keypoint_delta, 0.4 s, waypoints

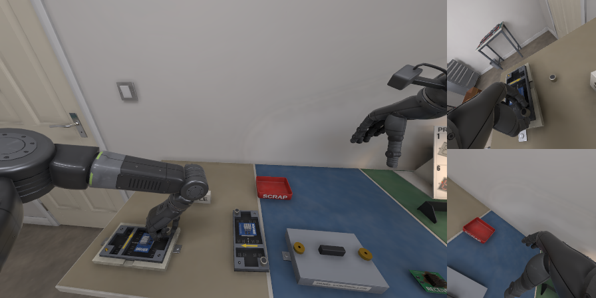R 368 189 334, 0 100 0, 10 0 100, 96, tips 15 -12 123, 21 106 124, 4 106 125, -13 107 122, -28 104 102. L -187 456 300, 0 100 0, 99 0 17, 20, tips 15 -29 124, 24 -64 125, 6 -64 125, -10 -41 66, -21 -39 60. Base. Camera 499, -1 48 88, 100 2 0

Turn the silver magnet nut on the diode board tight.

R500500500 L500500501490501499509501502t500495500i500505500m500505500r500500500l500500500 B500500500
